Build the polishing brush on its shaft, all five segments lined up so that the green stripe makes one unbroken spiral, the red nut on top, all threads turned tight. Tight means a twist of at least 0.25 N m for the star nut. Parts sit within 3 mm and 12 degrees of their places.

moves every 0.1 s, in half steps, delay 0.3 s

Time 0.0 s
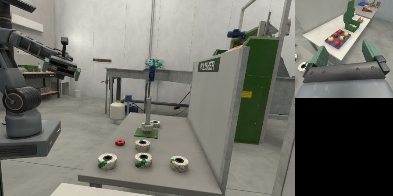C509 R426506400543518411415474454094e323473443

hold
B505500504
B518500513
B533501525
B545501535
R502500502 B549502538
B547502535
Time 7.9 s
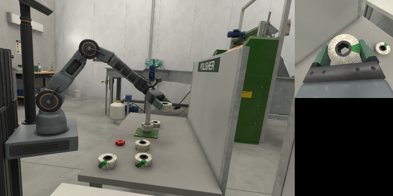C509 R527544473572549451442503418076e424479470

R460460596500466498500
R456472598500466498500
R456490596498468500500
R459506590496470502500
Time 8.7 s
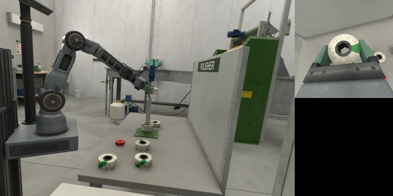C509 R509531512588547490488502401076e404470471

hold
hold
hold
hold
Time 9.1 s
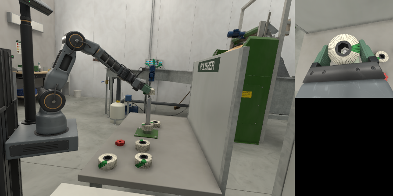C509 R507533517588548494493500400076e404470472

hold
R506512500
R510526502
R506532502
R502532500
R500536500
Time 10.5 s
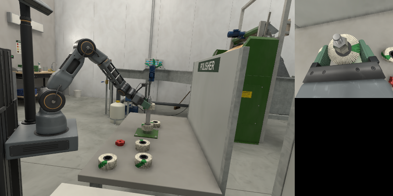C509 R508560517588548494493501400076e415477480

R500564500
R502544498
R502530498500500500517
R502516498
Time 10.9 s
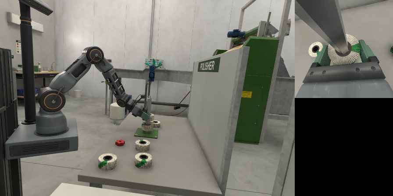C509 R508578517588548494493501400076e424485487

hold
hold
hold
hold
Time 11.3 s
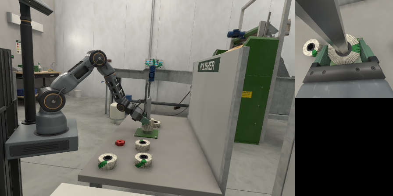C509 R508583517588548494493501400076e427489490

hold
hold
R484486503
R466472503
R450460500500502500500
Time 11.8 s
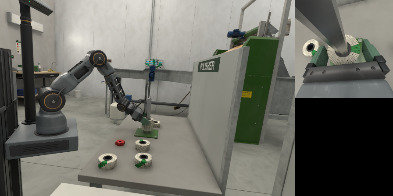C509 R508583517588548494493501400093e427489490

R444456494500506500500
R443464468502518502500
R446480440504530502500
R455494424504536502500
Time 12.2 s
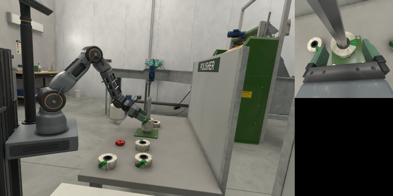C509 R500577517588548493492501400093e422484488

R461502419502536502500
R467508417500536502500
R469512413500538502500
R471514411500538502500
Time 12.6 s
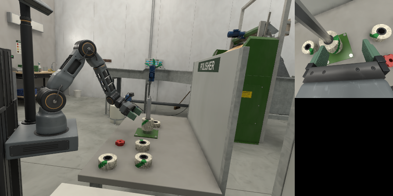C509 R490573504584549476471503404093e414478484

R471516411500538504500
R471518411500538504500
R473518413502538502500
R473518415500538502500
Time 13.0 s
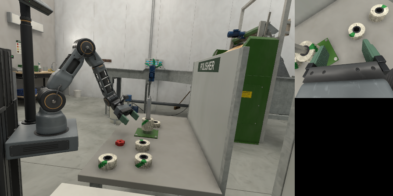C509 R483575485574550455446503416093e414476481

R475518417500536502500
R473518417500536502500
R473518417500538502500
R473518421500536502500
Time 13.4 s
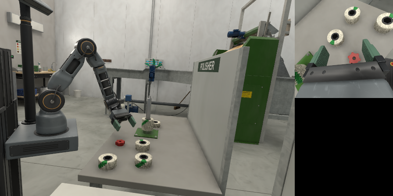C509 R478579466557552437425502434093e417477477

R473518421502536502500
R471518421502536502500
R471518423500536502500
R471516425500536502500
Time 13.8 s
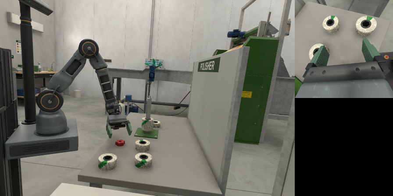C509 R472583448537553424410501457093e422478473

R473514431500532502500
R480512447500524502500
R487508464500516500500
R493504482500508500500
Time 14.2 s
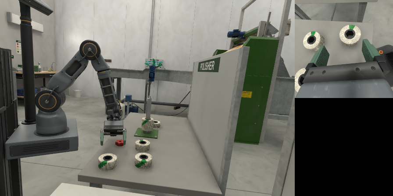C509 R466587431515554417402501483093e428481466

hold
R500500500
R500500500500500500500
hold
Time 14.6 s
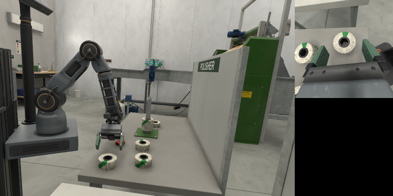C509 R464589424506555416400500493093e430482461

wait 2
R502514488
R503530476500502500500
R503540470
R503542470
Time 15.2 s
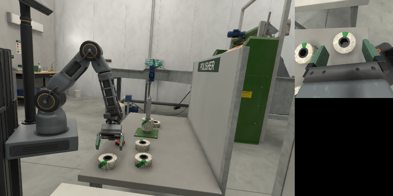C509 R464589424506555416400500493093e431482461

R501536476
R499526484
R500514492
hold
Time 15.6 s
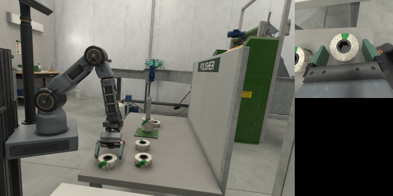C509 R465598417505555416400500494093e437488458

hold
R500498500500500500474
hold
R500500500
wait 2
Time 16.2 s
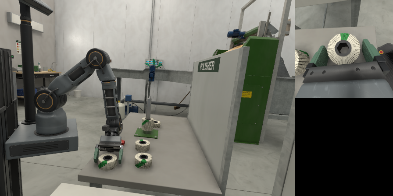C509 R465600416505555416400500494093e440491456

hold
hold
hold
hold
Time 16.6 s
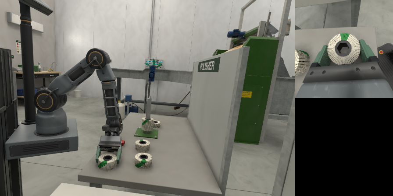C509 R465600416505555416400500494077e440491456

hold
R500478502
R502452506500498500500
R511434528500492500500
R522426549500486500500
R529426565500480500500
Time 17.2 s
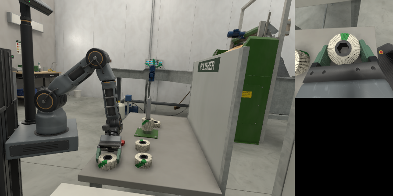C509 R465599416505555416400500494076e439489456

R533432571500478500500
R535436573500476498500
R537436575500476498500
R535436575500476498500
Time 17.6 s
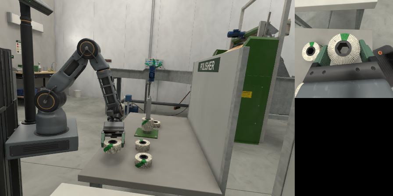C509 R469583426514555418401500484076e426479461

R535438575500476498500
R535436575502474498500
R535436575502474498500
R535438577502476496500
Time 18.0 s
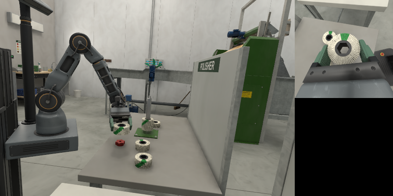C509 R476569442529555421406501466076e414473465

R535438579500476496500
R535438579500476498500
R533438579502478498500
R535440581502478496500
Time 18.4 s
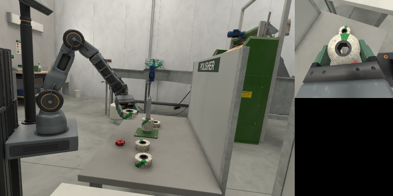C509 R483555459544555429414503449076e406470467

R535444581500476496500
R537450585500476498500
R537456587500476498500
R540466591500476500500
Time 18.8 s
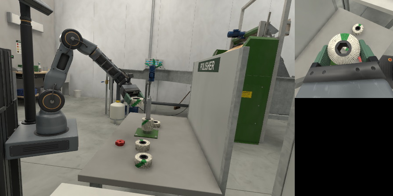C509 R490542477557554438424505435076e402469468

R542476592498476502500
R542492590496476502500
R539504585496478504500
R531512565496484504500
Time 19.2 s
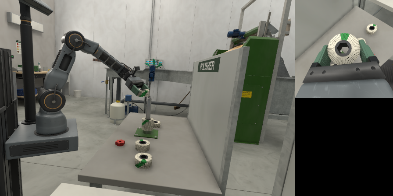C509 R498532496567554449437505423076e404470472

R520514541496490504500
R509508518498494502500
hold
R500502500
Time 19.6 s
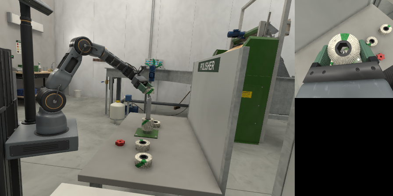C509 R505532514572554458449501414076e411475481

hold
R500500500
hold
hold
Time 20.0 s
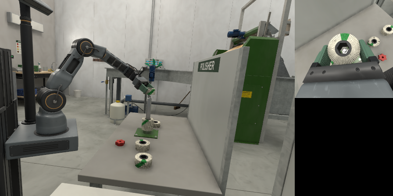C509 R506533517573555459451500413076e412476482

hold
R506514500
R508528498
R508534498
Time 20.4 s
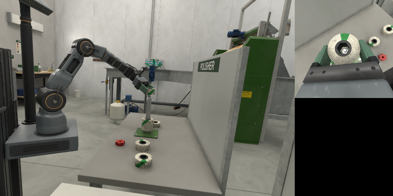C509 R506533517573555459451500413076e412476482

R502532500
R500536500
R500546500
R500564500
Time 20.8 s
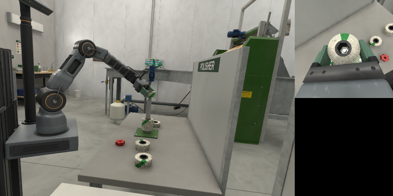C509 R508539516573555459451500413076e414478483

R500580500
R500590500
R500588500
R500578500
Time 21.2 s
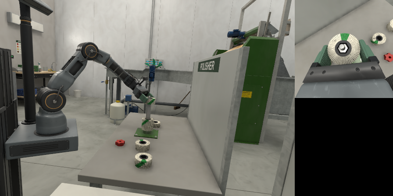C509 R508551517573555459451500413076e417480486

R500564500
R500548500
R500532500500500500518
R500516500
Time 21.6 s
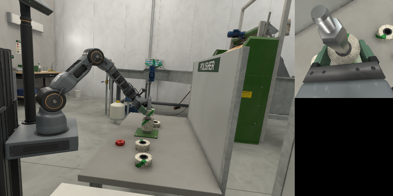C509 R508569517573554459451500413076e423487491

hold
hold
hold
hold
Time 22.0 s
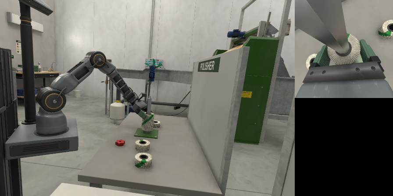C509 R508575517573554459451500413085e425490494

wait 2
R486488507
R471472515
R463456523502502500500
R467446521504506498500
